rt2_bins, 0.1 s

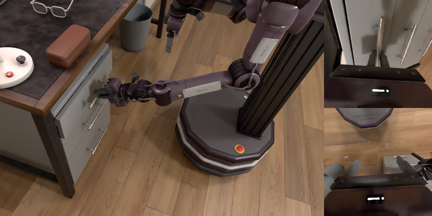R 368 72 175, 0 0 -100, 0 100 0, 110. L 581 337 23, 88 -1 -47, -47 0 -88, 12. Camera 228 968 802, 9 -65 -76, -95 -29 13

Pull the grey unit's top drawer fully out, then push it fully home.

0 128 128 128 128 128 128 0 133 128 128 128 128 128 255
